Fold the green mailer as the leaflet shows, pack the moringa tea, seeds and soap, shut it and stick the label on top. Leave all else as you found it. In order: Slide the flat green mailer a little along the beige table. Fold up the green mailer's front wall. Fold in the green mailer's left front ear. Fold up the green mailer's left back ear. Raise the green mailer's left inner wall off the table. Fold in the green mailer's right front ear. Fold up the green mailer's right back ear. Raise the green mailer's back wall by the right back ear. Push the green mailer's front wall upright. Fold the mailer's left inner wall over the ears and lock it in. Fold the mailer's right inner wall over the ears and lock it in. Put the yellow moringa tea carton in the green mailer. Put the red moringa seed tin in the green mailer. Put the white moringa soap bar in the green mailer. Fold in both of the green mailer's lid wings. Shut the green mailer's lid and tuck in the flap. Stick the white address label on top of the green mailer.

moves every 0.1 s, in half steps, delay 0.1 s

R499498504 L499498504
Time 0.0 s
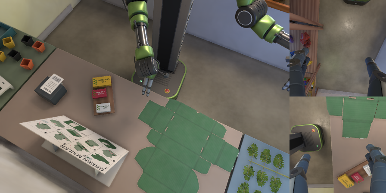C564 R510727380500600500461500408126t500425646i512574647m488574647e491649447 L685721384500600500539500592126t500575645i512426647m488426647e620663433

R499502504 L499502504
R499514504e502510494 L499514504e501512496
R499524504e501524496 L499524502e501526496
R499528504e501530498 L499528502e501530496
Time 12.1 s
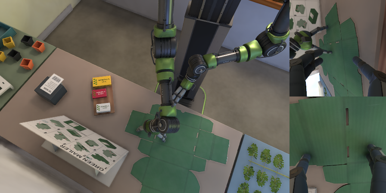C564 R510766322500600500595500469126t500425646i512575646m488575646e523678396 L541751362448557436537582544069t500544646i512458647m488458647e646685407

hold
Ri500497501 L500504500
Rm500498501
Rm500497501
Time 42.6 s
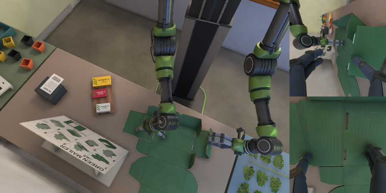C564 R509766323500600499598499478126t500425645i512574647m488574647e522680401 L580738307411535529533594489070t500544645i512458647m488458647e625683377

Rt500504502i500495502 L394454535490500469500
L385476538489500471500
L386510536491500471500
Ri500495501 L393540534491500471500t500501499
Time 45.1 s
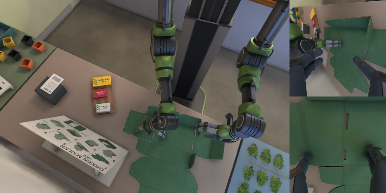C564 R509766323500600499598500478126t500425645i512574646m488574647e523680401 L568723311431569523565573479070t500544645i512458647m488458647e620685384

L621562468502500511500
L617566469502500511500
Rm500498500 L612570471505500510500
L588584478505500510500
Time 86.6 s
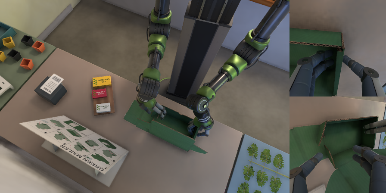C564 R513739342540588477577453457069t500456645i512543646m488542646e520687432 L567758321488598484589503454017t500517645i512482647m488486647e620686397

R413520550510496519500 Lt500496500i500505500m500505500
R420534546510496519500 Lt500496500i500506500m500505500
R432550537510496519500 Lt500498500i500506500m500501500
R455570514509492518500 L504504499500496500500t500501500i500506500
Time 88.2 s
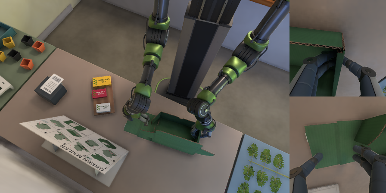C564 R493756338525597493592474470069t500456645i512543646m488542646e517685420 L571758318490598481595503469003t500511644i512491646m488491646e618686395

hold
hold
R529502495
R557506488500502500500
R579510485500504500500
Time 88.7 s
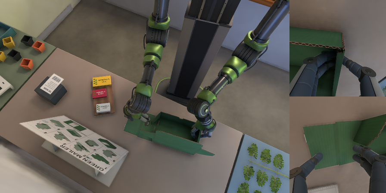C564 R495756337525597493592474470069t500456645i512543646m488542646e517685420 L571758318490598481595503469003t500511644i512491646m488491646e618686395

R586510484
R588508480
R577504480
R535498491m500501500
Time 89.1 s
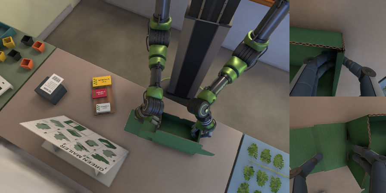C564 R509758334524597492592474469069t500456645i512543646m488542646e519685418 L571758318490598481595503469003t500511644i512491646m488491646e618686395

R487494508
R451490519
R436490524499500497500
R431488520495500485500
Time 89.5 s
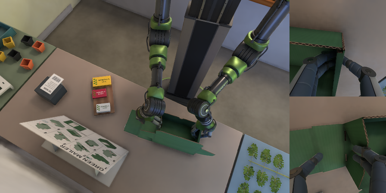C564 R508757335525597492591474469069t500456645i512543646m488543646e519685418 L571758318490598481595503469003t500511644i512491646m488491646e618686395

R433486517489502471500
R432482512486502461500
R432482512486500457500
R430484512484500456500
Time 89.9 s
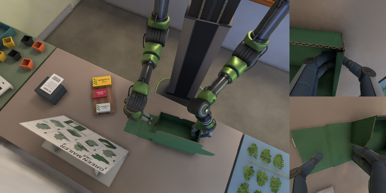C564 R497755337540591487586458470069t500456645i512543646m488543646e516685421 L571758318490598481595503469003t500511644i512491646m488491646e618686395

R430486513484500456500
R431494514484500456500
R433502515484500456500 Lt500472484
R437514516484500456500
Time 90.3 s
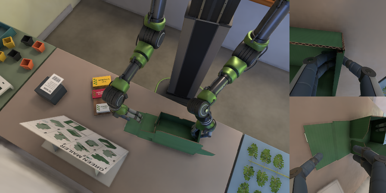C564 R486753339562576479572435475069t500456645i512543646m488543646e510685419 L571758318490598481595503469003t500511644i512491646m488491646e618686395

R443520516485500459500
R461516514489502471500
R480508508493502485500
hold
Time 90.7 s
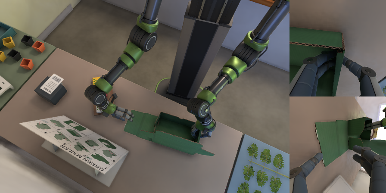C564 R477756341577558474555419481069t500456645i512543646m488543646e500682413 L570758318490598481595503469003t500511644i512491646m488491646e618686395

hold
hold
hold
Lm500527485
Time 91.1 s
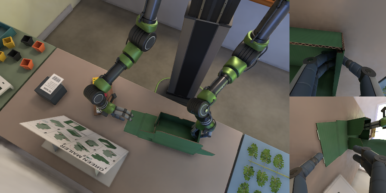C564 R477756341577557473554418481069t500456645i512543646m488543646e499681413 L571758318490598481595503469003t500511644i512491646m488491646e618686395

hold
R504498501
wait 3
R509510499
R514520496
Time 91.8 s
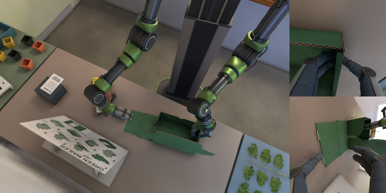C564 R477756341577558473554418481069t500456645i512543646m488543646e499681413 L571758318490598481595503469003t500511644i512491646m488491646e618686395

R519520494
R522512493
R525506494
R527502495499500497500t500497500
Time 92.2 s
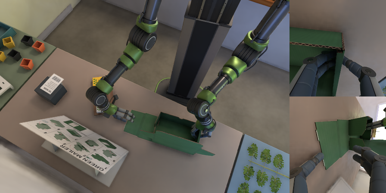C564 R479758340577558473555418481067t500459645i512543646m488543646e500681412 L571758318490598481595503469003t500511644i512491646m488491646e618686395

R518496498496498486500t500495500
R508490501493498472500
R499484504490498463500t500497501
R496478505487498457500 L496502501
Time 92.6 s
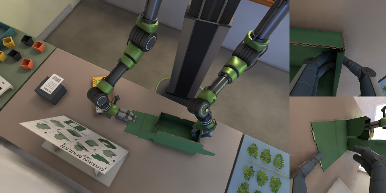C564 R481757339580554473551416483071t500455645i512543646m488543646e499681412 L571758318491598481595503469003t500512644i512492646m488492646e618686395

R496470505486498457500
R501460503485500459500t500504501
R515452499490500469500t500507501
R531450496t500510501
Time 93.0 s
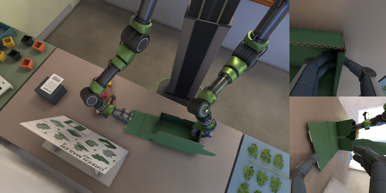C564 R479753340590533470531406490078t500448645i512543646m488543646e490677407 L571758318491598481595503469003t500513644i512493645m488493646e619686395

R547450493t500511500 Li500520489m500524486
R556454490t500510500
R564460486
R563468484t500500501
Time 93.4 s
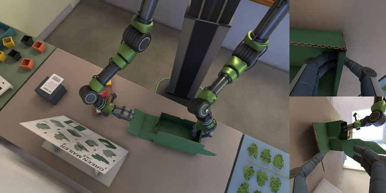C564 R483744338591527469526404491065t500461645i512543646m488543646e494679410 L572758318491598481595502469003t500513644i512493645m488493646e619686395

R561476483t500495501
R561486483t500493501
R565498483501500503500t500491501
R563514484503500510500t500490501
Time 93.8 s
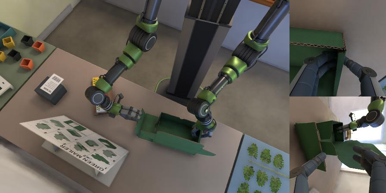C564 R493740335592526469524403492062t500464645i512543646m488543646e500681413 L571758318491598481595503469003t500513644i512493645m488493646e618686395

R534530495506500519500t500488501
R502546507510500527500t500486501
R480558516510500531500t500488500
R477564517510500531500
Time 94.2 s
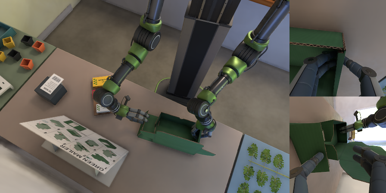C564 R499744334589535470533406489071t500455646i512543646m488543646e505683415 L571758318491598481595503469003t500513644i512493645m488493646e618686395

R491564514509500529500
R506554508507500522500t500500499
R518524502505500515500t500502499
R525488496t500504499
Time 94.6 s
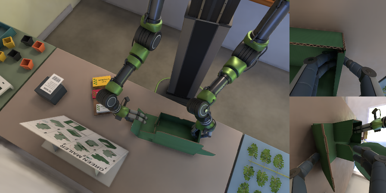C564 R496754336582550473547413484076t500449646i512543646m488543646e506683415 L571758318491598481595503469003t500513644i512493645m488493646e618686395

R529456491501500504500t500504500
R536440489501500504500t500505500
R547432487502500507500t500505501
R561428483503500510500t500506501
